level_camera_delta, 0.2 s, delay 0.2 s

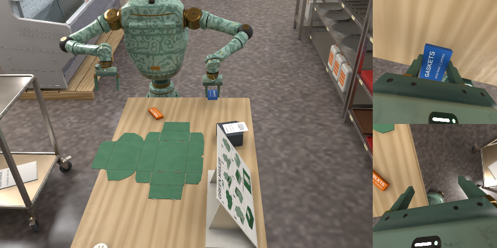R -492 1038 1825, -2 94 -34, -100 0 7, 110. L 105 1113 1838, 0 100 0, -100 0 1, 56. Base. Camera 1176, -2 58 81, 100 4 0

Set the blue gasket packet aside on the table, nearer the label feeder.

R500500500500500500500 L625488500500506499490 B500500500
